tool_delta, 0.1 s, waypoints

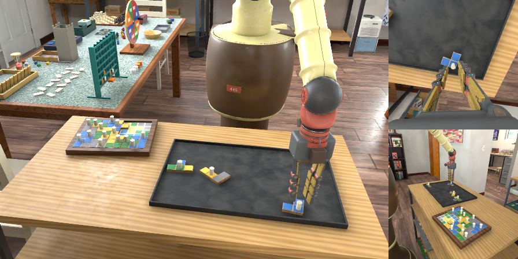R 279 598 692, 0 100 0, 100 0 8, 28. Camera 668, 0 51 86, 100 0 0

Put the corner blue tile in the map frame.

R500500500500500501500
